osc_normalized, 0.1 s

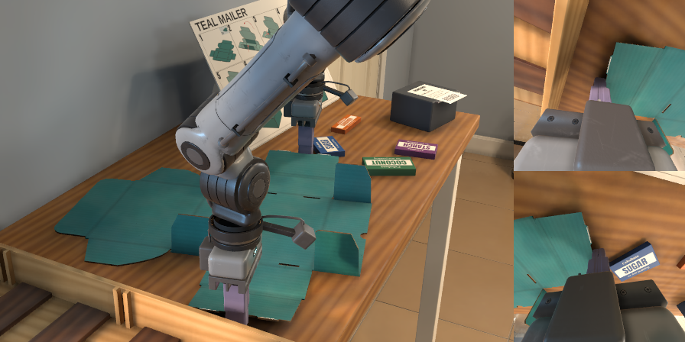R 359 -291 872, 0 -1 -100, -4 -100 1, 0. L 385 278 871, 0 1 -100, -4 -100 -1, 0. Base. Camera 220 1016 1457, 17 -89 -43, -98 -18 0

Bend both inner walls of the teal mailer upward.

[0.003, 0.037, 0.059, 0.000, 0.000, 0.000, 0.89, -0.003, -0.036, 0.063, 0.000, 0.000, 0.000, 0.98, 0.000, 0.000, 0.000]
